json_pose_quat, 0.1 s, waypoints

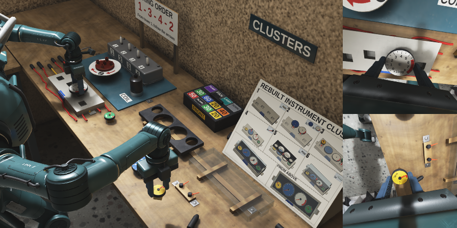R 479 -296 118, 1 0 -100, 97 26 1, 42. L 344 401 68, 0 0 -100, 18 -98 0, 76. Base. Camera 240 -1115 1049, 26 75 -61, 95 -32 0
{"right": {"position": [0.479, -0.296, 0.118], "rotation": [0.003, 0.608, 0.794, 0.002], "gripper": 0.042}, "left": {"position": [0.344, 0.401, 0.068], "rotation": [0.002, 0.996, 0.088, -0.002], "gripper": 0.076}, "base": [0.000, 0.000, 0.000]}

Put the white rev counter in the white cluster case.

{"right": {"gripper": 0.031}, "left": {"position": [0.344, 0.401, 0.063], "gripper": 0.065}, "base": [0.000, 0.000, 0.001]}
